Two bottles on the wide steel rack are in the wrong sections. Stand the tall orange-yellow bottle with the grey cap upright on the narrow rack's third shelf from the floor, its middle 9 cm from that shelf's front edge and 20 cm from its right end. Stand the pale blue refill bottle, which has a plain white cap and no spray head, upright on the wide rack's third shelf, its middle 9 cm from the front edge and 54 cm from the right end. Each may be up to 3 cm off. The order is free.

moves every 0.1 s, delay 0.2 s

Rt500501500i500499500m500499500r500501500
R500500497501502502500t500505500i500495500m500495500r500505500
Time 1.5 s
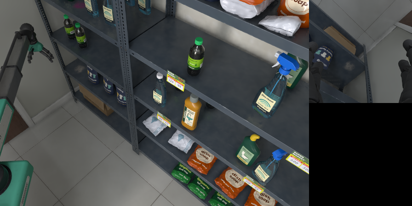C552 R306796576500600500400500494126t518426647i518574647m482574647r482426647e308734551

R499500492503506506500
R499499487504511509500t500504500i500496500m500496500r500504500
R499497484505514512500t500503500i500496500m500496500r500504500
R501495483505516514500t500503500
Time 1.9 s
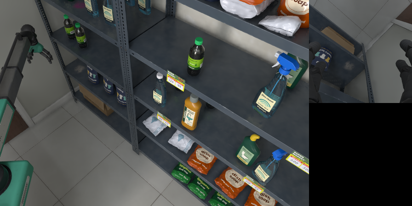C552 R305795573492600504400492503121t518431647i518568647m482568647r482432647e312734545

R503493482505518516500t500499500i500499500m500499500r500501500
R503491482505519516500t500509502i500485503m500485503r500515503
R505489483505519516500t500501500i500500499m500500499r500500499
R508487484505520517500t500508501i500489501m500489501r500511501
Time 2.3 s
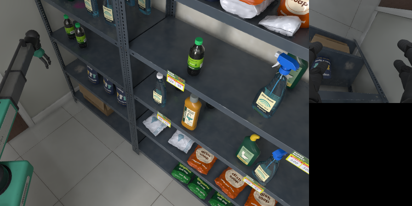C552 R306792565473595517409469528112t518435647i518563648m482563648r482437648e323734530

R510485485504520518500t500497499i500507498m500507498r500493498
R513483485503520518500t500497499
R516482486503520518500
R519481487503520518500
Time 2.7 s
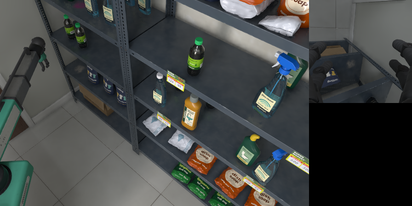C552 R310785559456584533433445550110t518437647i518562647m482562647r482438647e335734513

R521480488503520518500
R525479488503520518500
R528479488503520518500
R531478488503520518500
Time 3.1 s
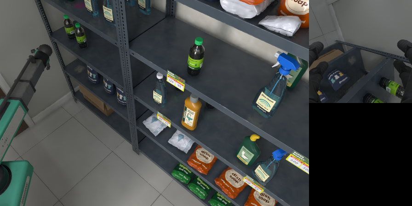C552 R319776554448568552469429563114t518435647i518565647m482565647r482435647e348734497

R534478489503520518500
R538478489503520518500
R542478488503520518500
R545478487503520518500
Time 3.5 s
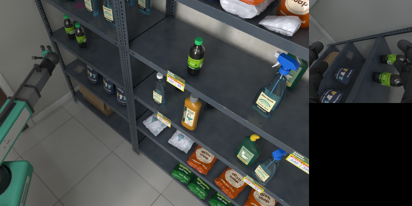C552 R334766549451552570510424564114t518435647i518565647m482565647r482435647e359734482

R548479486503520518500
R549480485504519517500
R550481485504519516500
R551482484504518515500
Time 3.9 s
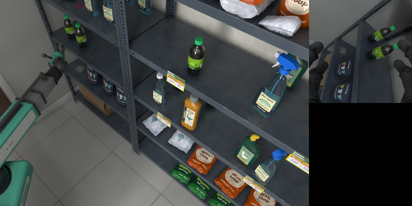C552 R356756543462536585548429552114t518435647i518565647m482565647r482435647e371734467

R551483483505517514500
R551484482505517514500
R550486482505516513500
R550487481505515512500
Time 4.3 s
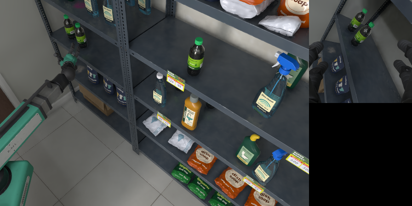C552 R380748536480523595575441531114t518435647i518565647m482565647r482435647e381734455

R550488480505515512500
R550489479505515511500
R550490478505515510500
R550490476505515510500
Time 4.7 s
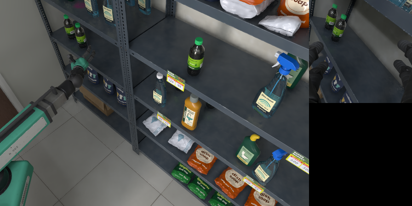C552 R406742526501514599590457505114t518435647i518565647m482565647r482435647e390734445

R549491475505515510500
R549492475505514509500
R549493474505514508500
R548493472505514508500
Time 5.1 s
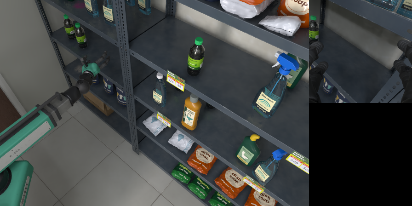C552 R429739515521507598594471482114t518435647i518565647m482565647r482435647e399734436

R547494471505514508500
R547495471505513507500
R546495470505513506500
R545496468505513506500
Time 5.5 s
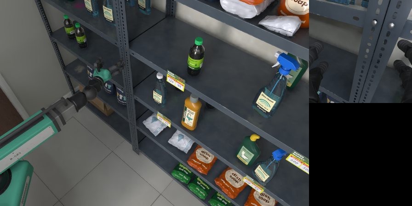C552 R450736501539503592591484462114t518435647i518565647m482565647r482435647e407734428

R545496467505513506500
R544497467505513505500
R543498467504513504500
R538498469503512503500
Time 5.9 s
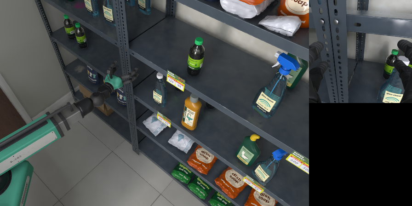C552 R468735488554501584584494446114t518435647i518565647m482565647r482435647e416734420

R532499473502510502500
R525499479502508502500
R518499484501506501500
R510500491500504500500
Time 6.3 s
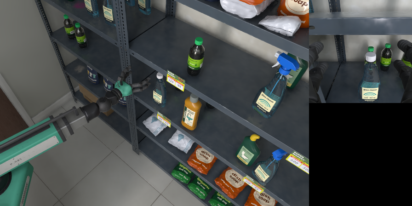C552 R483734476566500575575500434114t518435647i518565647m482565647r482435647e423734415

R504500497
R501500500
R500500500
hold
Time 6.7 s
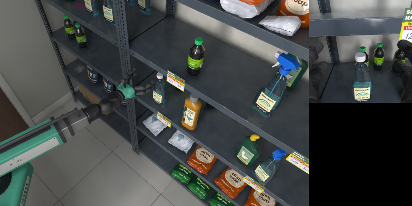C552 R486734473569500573573500431114t518435647i518565647m482565647r482435647e424734414

R500501500
R500505500e500505500
R500510500e500511500
R500515500e500515500
R500519500e500518500
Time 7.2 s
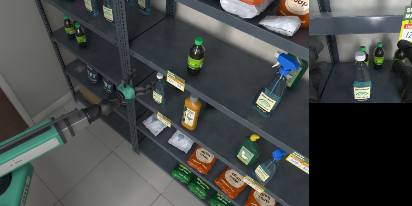C552 R486736473569500573573500431114t518435647i518565647m482565647r482435647e424736414

R500523500e500521500
R500526500e500522500
R500527500e500521500
R500526500e500521500
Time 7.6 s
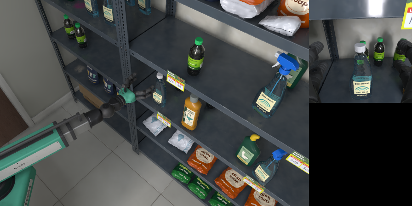C552 R486746473569501573573500431114t518435647i518565647m482565647r482435647e424745414

R500525500e500521500
R500524500e500521500
R500524500e500521500
R500524500e500521500
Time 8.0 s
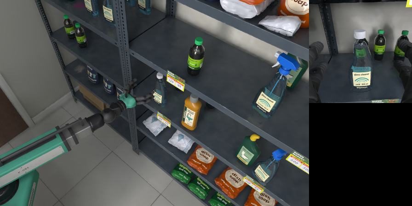C552 R486756473569502573573500431114t518435647i518565647m482565647r482435647e424755414

R500523500e500521500
R500523500e500521500
R500525500e500521500
R500525500e500521500
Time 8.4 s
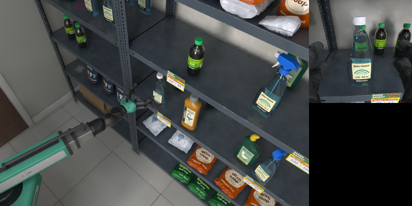C552 R486766473569501573573500431114t518435647i518565647m482565647r482435647e424765414

R500524500e500521500
R500524500e500521500
R500524500e500521500
R500524500e500521500
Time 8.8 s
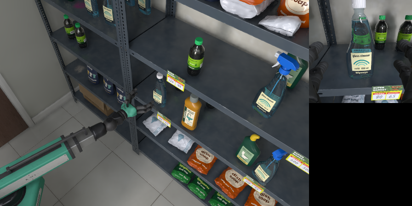C552 R486776473569502573573500431114t518435647i518565647m482565647r482435647e424775414

R500524500e500521500
R500524500e500521500
R500524500e500521500
R500522500e500521500
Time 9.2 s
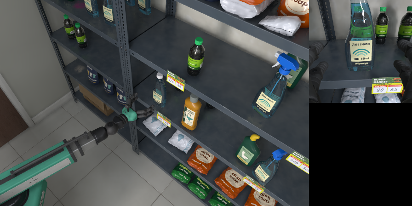C552 R486786473569502573573500431114t518435647i518565647m482565647r482435647e424785414

R500518500e500521500
R500513500e500515500
R500507500e500508500
hold
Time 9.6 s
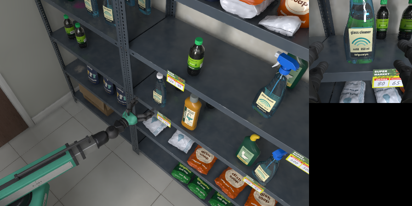C552 R486794473569500573573500431114t518435647i518565647m482565647r482435647e424794414

hold
R508499508500499500500
R517500517500498500500
R526501525500497500500
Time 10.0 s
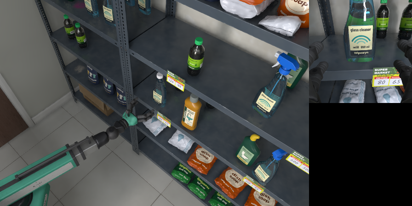C552 R489795476568500574574500432114t518435647i518565647m482565647r482435647e425795415

R530500529500497500500
R529500530
R525500528
R521500524
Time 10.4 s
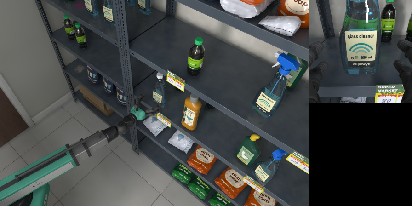C552 R500795487565500576576500435114t518435647i518565647m482565647r482435647e439795426

R518500520
R514500517
R512500515
R511500513
